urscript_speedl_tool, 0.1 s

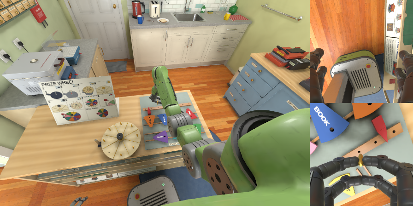R 37 673 545, 0 100 1, -93 -1 36, 3, tips 18 -10 130, 18 9 130, -18 6 129, -18 -5 129. L -414 928 -86, 0 100 0, -4 0 100, 126, tips 18 74 147, 18 -74 147, -18 -74 147, -18 74 147. Base. Head -20 52. Camera 1613, 2 79 62, 100 -2 0

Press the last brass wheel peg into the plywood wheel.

speedl(in_tool([0.195, 0.072, -0.082, -0.01, -0.01, 0.04]), a=5) # right
rq_move(255) # right
set_thumb([0.000, 0.000, 0.000]) # right
set_index([0.000, 0.000, 0.000]) # right
set_middle([0.000, 0.000, 0.000]) # right
set_ring([0.000, 0.000, 0.000]) # right
speedl(in_tool([0.000, 0.000, 0.000, 0.00, 0.00, 0.00]), a=5) # left
rq_move(0) # left
set_thumb([0.000, 0.000, 0.000]) # left
set_index([0.000, 0.000, 0.000]) # left
set_middle([0.000, 0.000, 0.000]) # left
set_ring([0.000, 0.000, 0.000]) # left
set_base([0.000, 0.000, 0.00])
set_head([0.00, 0.00])
